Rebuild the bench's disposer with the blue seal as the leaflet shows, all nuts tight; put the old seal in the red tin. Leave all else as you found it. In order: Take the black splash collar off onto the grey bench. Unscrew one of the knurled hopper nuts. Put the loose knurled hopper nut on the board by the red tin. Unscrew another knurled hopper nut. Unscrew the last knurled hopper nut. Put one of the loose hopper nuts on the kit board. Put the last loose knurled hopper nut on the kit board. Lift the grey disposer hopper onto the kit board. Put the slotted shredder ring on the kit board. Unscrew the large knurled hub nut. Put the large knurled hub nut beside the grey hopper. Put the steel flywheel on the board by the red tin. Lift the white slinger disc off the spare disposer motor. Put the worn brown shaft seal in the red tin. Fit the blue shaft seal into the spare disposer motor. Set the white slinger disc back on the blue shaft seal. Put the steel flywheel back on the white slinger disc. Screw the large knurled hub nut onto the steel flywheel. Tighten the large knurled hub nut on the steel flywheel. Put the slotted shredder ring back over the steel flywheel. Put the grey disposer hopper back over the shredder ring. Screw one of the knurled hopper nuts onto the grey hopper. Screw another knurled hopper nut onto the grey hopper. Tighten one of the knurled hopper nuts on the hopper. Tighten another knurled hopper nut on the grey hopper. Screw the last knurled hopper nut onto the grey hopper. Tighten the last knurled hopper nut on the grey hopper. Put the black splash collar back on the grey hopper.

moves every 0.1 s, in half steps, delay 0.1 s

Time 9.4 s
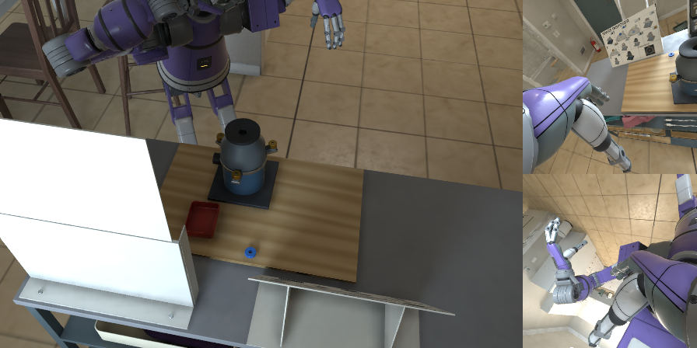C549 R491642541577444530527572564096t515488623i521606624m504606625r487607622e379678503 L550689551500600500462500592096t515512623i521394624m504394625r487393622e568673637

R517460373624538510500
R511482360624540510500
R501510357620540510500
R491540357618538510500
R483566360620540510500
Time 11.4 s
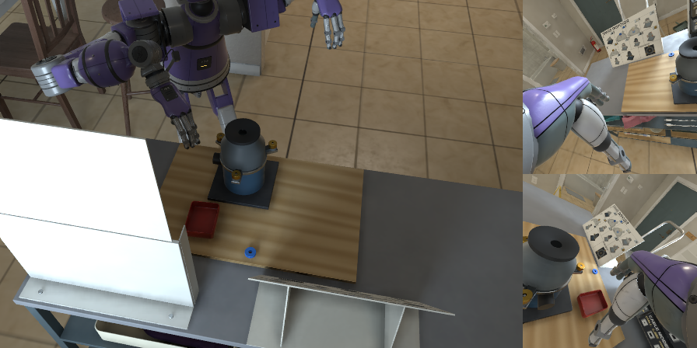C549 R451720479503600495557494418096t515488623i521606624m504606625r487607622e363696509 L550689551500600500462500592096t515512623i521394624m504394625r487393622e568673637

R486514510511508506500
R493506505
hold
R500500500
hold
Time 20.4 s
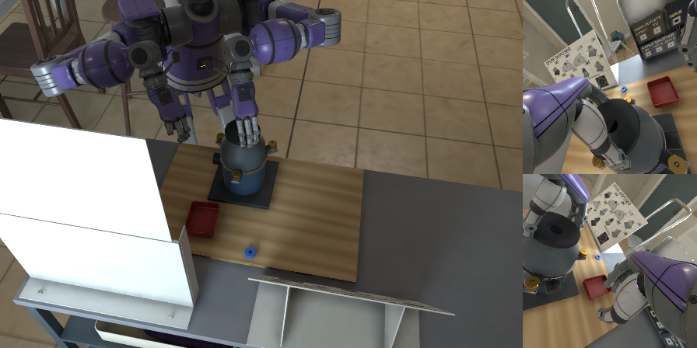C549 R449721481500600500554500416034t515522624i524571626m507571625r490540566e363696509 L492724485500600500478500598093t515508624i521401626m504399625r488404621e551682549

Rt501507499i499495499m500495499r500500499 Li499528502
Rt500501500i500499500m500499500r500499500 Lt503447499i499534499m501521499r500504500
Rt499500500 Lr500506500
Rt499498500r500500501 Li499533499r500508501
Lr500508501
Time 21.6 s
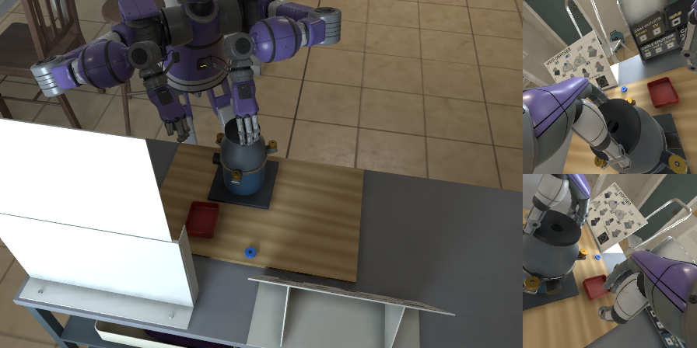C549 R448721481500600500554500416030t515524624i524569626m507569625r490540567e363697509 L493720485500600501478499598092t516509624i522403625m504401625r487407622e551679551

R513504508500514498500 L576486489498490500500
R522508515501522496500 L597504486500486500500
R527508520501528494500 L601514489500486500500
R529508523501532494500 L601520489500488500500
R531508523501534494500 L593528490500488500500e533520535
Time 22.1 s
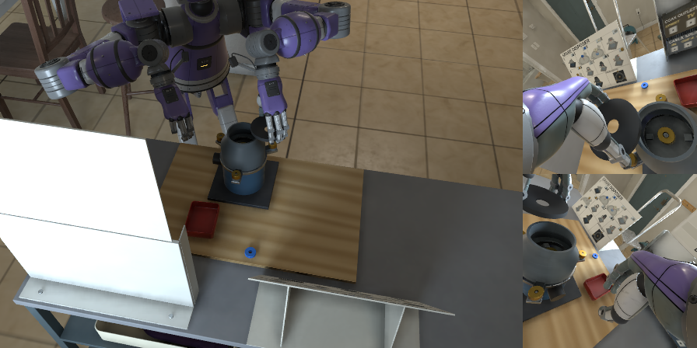C549 R453723484504600500538498407030t515524624i524569626m507569625r490540567e370696504 L516719482500600500468500595092t516509624i522403625m504401625r488407622e562683560

R531510523501534494500 L589538489500488500500e528520530
R531510523501534494500 L591548489498488500500e528526528
R531508523501534494500 L589552489498488498500
R531510523501534494500e560480477 L586554491500488498500
R533508525501534492500e563466483 L587554489500488500500
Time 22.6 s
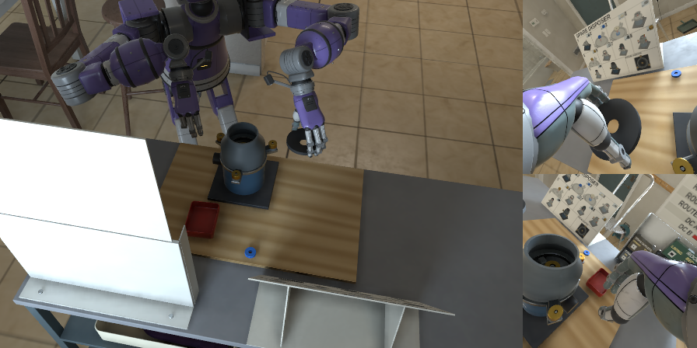C549 R462725491510600498506498400030t515524624i524569626m507569625r490540567e386693496 L541731479501600500457500590092t516509624i522403625m504401625r488407622e568691567

R533508525501534494500e561462485 L584552490500490500500
R533508523501534494500e566462490 L588552491498488500500
R531512523501534494500e564464493 L586556491500488500500
R531510523501534492500e561464497 L587552489498488500500
R527514522501530494500e561470501 L584554490498488498500t500445498i498531499
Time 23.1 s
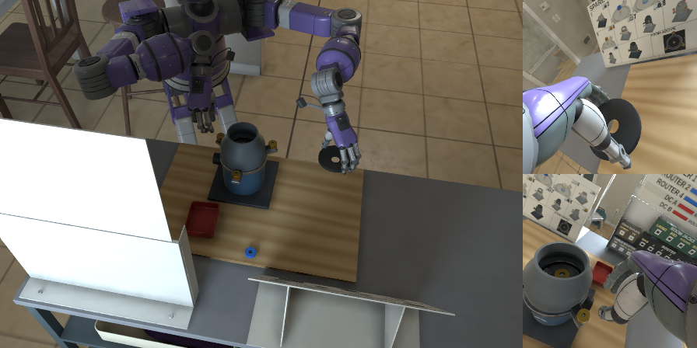C549 R471728497515599495474499403030t515524624i524569626m507569625r490540567e403683494 L564746476500600501448499585092t516509624i522403625m504401625r488407622e571698570

R522524517501524496500e548480501 L584552490500488498500
R514538512501516496500e536486503 L587556489500488500500
R507540505e518492503 L585554488498490500500
R502530502500502500500e506490501 L587552489498490500500
R500518500e502494500 L587552489498488498500
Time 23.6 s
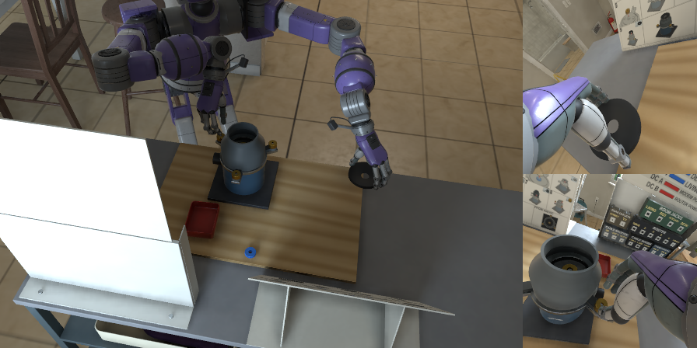C549 R475737500517598493459500409030t515524624i524569626m507569625r490540567e412679494 L590762473500600501438499579092t516509624i521403625m503401625r488407622e569705567

R500508500e500496500 L583550488498488498500
L572552489500490500500
L548552491498494500500
L525548496498496498500
L509538497
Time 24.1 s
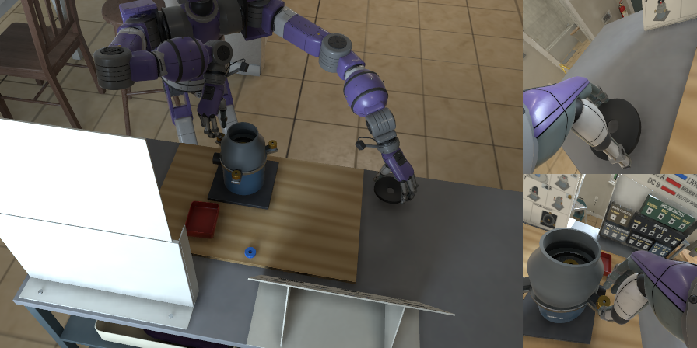C549 R475738500517598492459500409030t515524624i524569626m507569625r490540567e412679495 L606775471500600500433500574092t516509624i521403625m503401625r488407622e561713557

L500524498t500446499m502518499
hold
hold
hold
hold
R500508498t500501501i500498500m500498500 Lt499456502i498525501m502515500
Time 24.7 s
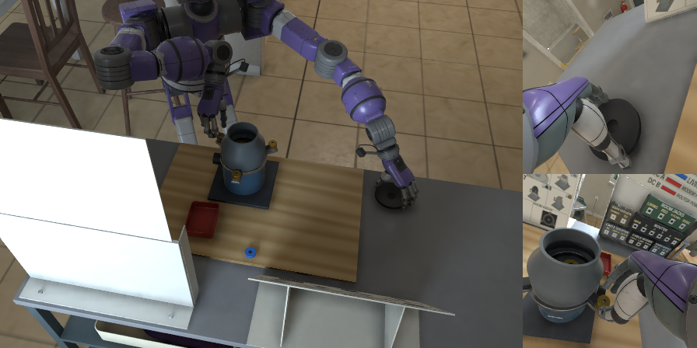C549 R475738500517598493459500409030t515524624i524569626m507569625r490540567e412679495 L606778471501600500432500574092t515509624i521403625m504401625r488407622e560715556

R502516498500500498500t501504499i500497499m500498499r500500499e502494502 Lt499484503i499509501m501506500r500502500
R502520498t501513497i499493498m500494498r500500497e502492502 Lt500501500i500499500m500499500r500499500
R500520500t500501500i499500500m499500500r500500499e506494503 L500500500
R500518500i500502501m500501501r500500501 L500492500t500501500i500498500m500498500r500498500
R503512496t499494502 L500482500500500500500t500501500i500498500m500498500r500497500
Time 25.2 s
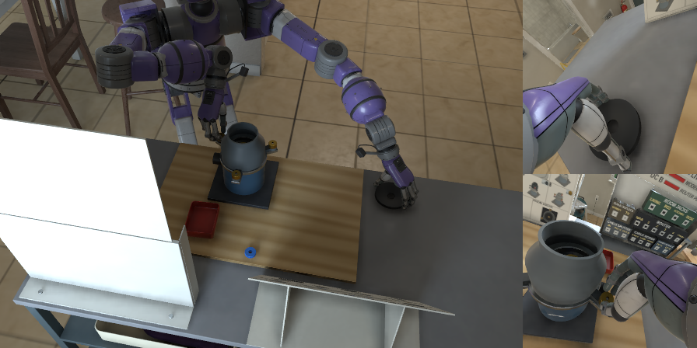C549 R475743500518598493459500409025t515527624i523567625m506567625r490540566e413678495 L607777471501600500432500574096t515512623i521400625m504399625r487405622e560715556

R507508481 L500466498t500502499i500497500m500496500r500496500
R511504467t500499500 L500460498t500501500i500496500m500496500r500495500
R501500480 L500474500t500498500i500496499r500492500
R488498496 Lt500498501r500493500
R475500504t500505499i501504500 Lr500495500
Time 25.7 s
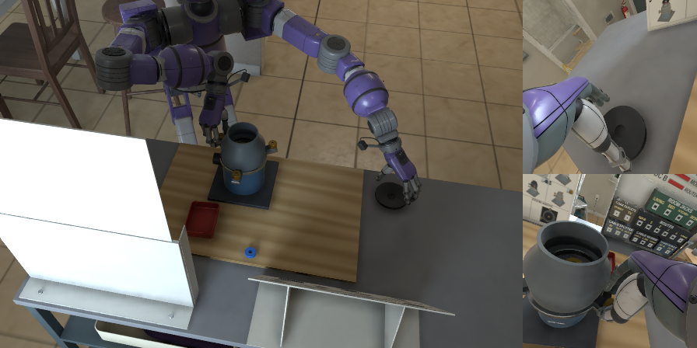C549 R476744496518598493459501409031t517521625i523567625m506568625r490540566e411679494 L607771471501600500432500574096t515512623i521397625m504395625r487396622e562712558

R463500505t498506499i501502500 Li500498499
R458500500t495508499 L498498500
R464500501t494513498e467496503
R485500534t496515498i500499500e510486503
R510500566t499507499e554476504
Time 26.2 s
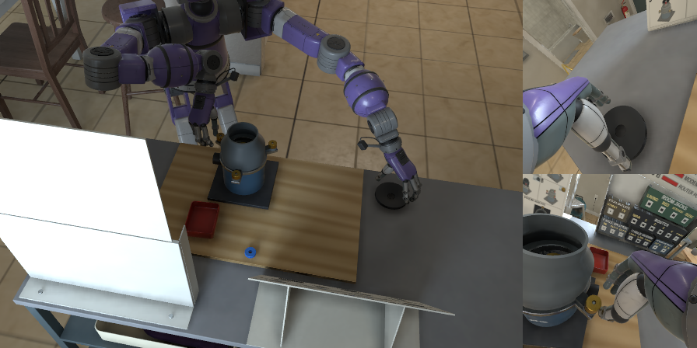C549 R468744500518598493459501409024t514529624i524568625m506568625r490540566e406678495 L606771471501600500432500574096t515512623i521400626m504395625r487394622e562711558

R528498545t501498500e557468509
R536498505t502496501e541478508
R541500484i500499500e530494502
R549500481i501497500
R546500491t500499500i501491499
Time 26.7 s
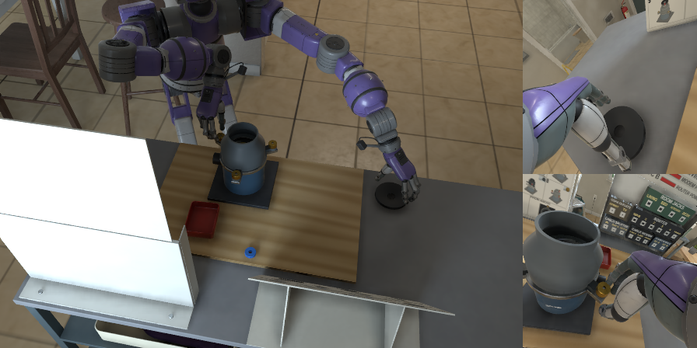C549 R476743503517598492458500409031t515527625i524575626m506570625r490540566e417674496 L606771471501600500432500574096t515512623i521400626m504395625r487394622e562711557

R535500493500496498500i500490499
R510502473i500493498m501490498
R489500452i501498499m500487497
R482500461i502505501m500490497
R478502485i503509502m500498499
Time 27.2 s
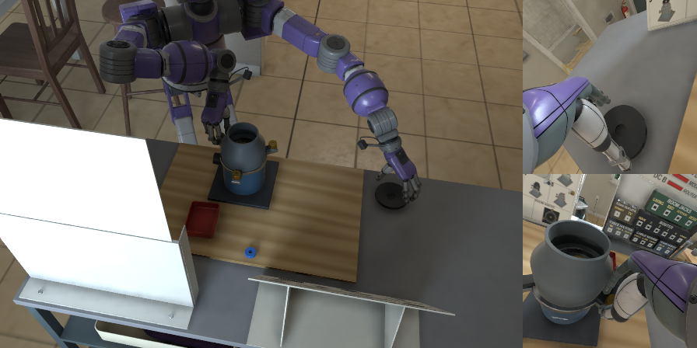C549 R477743497518598493459500409023t515524625i523559623m506565624r490540566e413676496 L607771471501600500432500574096t515512623i521400626m504395625r487394622e562711558

R472500500i503509503m500502501
R463500503t498504499i501505501m500503501
R458502500t495506499i499502500e463496505
R464500501t493511498m500501500
R485500532t496514498i499500500
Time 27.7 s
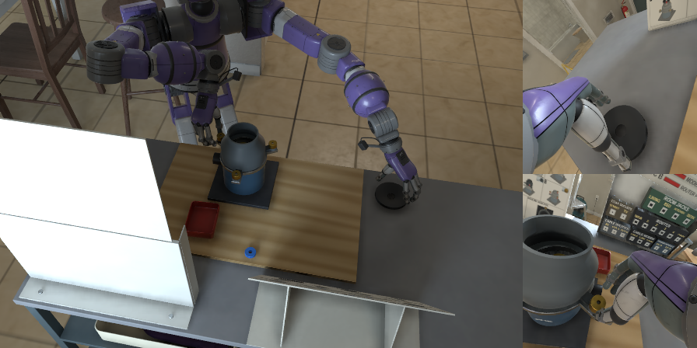C549 R468743498518598493460501409027t514525624i524568625m507567625r490540566e405675496 L606771471501600500432500574096t515512623i521400626m504395625r487394622e562712558

R508500566t499506499
R527500547t501499500i500499500
R538500504
R539500484
R547500481t501499501
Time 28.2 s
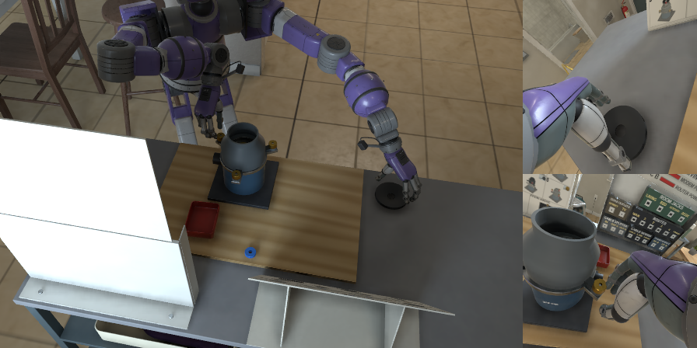C549 R474743504517598492459500409030t514526624i523576626m507568625r490540566e415675496 L606771471501600500432500574096t515512623i521400626m504395625r487394622e562712558

R548502489i501492499
R535500493i500490499e520496503
R510500473i500493499m501491499
R487500452i501498500m500488498
R480500461i502505501m500491498
